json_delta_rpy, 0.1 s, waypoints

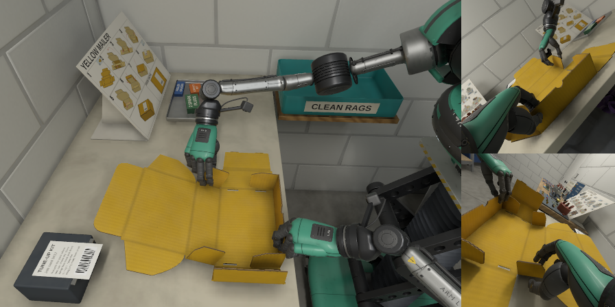R 613 -67 58, -6 10 -99, 18 98 9, 35, tips 15 22 124, 23 72 125, 6 72 125, -10 40 66, -22 40 59. L 424 131 52, 33 -11 -94, -90 27 -35, 0, tips 16 -49 120, 22 -63 124, 5 -58 123, -10 -43 56, -22 -42 51. Base. Camera 545 483 670, 2 -72 -69, -100 -4 2

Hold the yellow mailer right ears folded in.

{"right": {"position": {"x": 2.4, "y": 1.5, "z": 2.5}, "rotation": {"roll": 0.0, "pitch": 0.1, "yaw": 0.0}, "grip": 0.34, "thumb": {"thumb_x": 0.0, "thumb_y": 2.0, "thumb_z": 0.0}, "index": {"index_x": 0.0, "index_y": -2.0, "index_z": 0.0}, "middle": {"middle_x": 0.0, "middle_y": -3.0, "middle_z": 0.0}, "ring": {"ring_x": -0.1, "ring_y": -0.1, "ring_z": -0.3}, "little": {"little_x": 0.3, "little_y": 0.1, "little_z": -0.5}}, "left": {"position": {"x": -0.2, "y": 0.9, "z": -9.2}, "rotation": {"roll": 0.0, "pitch": 1.1, "yaw": -0.1}, "thumb": {"thumb_x": -4.8, "thumb_y": -24.1, "thumb_z": -15.0}, "index": {"index_x": -1.3, "index_y": 19.3, "index_z": -7.2}, "middle": {"middle_x": -0.7, "middle_y": 16.9, "middle_z": -8.4}, "ring": {"ring_x": -0.1, "ring_y": -0.2, "ring_z": -0.3}, "little": {"little_x": 0.4, "little_y": 0.0, "little_z": 0.0}}, "base": {"forward": -0.3, "left": -0.5, "turn_left": -0.1}}
